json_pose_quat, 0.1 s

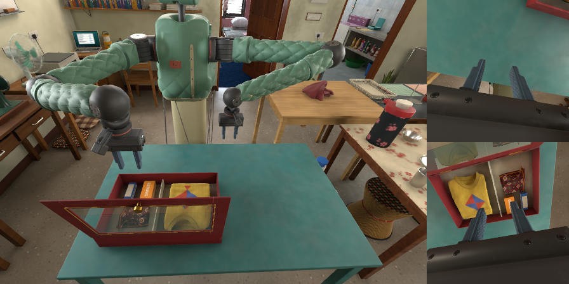R 872 -118 363, 1 0 -100, 0 -100 0, 44. L 538 237 214, 0 0 -100, 0 -100 0, 45. Base. Camera 1319 102 813, -77 6 -63, 5 100 3
{"right": {"position": [0.872, -0.118, 0.363], "rotation": [0.001, -1.000, -0.001, -0.007], "gripper": 0.044}, "left": {"position": [0.538, 0.237, 0.214], "rotation": [0.000, 1.000, 0.000, 0.000], "gripper": 0.045}, "base": [0.000, 0.000, 0.000]}

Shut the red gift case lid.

{"right": {"position": [0.881, -0.105, 0.395], "rotation": [0.001, -1.000, -0.001, 0.007]}}
